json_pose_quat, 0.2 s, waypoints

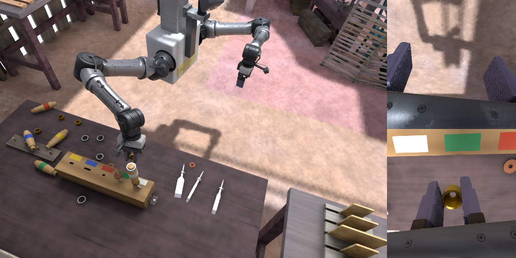R 258 -718 133, 11 -31 -94, -95 -32 0, 25. L 449 3 107, 0 0 -100, 0 -100 0, 94. Base. Camera 678 -1064 983, -26 56 -79, 87 49 6
{"right": {"position": [0.258, -0.718, 0.133], "rotation": [0.097, 0.801, -0.574, 0.137], "gripper": 0.025}, "left": {"position": [0.449, 0.003, 0.107], "rotation": [0.000, 1.000, 0.000, 0.000], "gripper": 0.094}, "base": [0.000, 0.000, 0.000]}

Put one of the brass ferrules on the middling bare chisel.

{"right": {"position": [0.260, -0.766, 0.176], "rotation": [0.102, 0.778, -0.605, 0.133], "gripper": 0.000}, "left": {"position": [0.449, 0.002, 0.108]}}
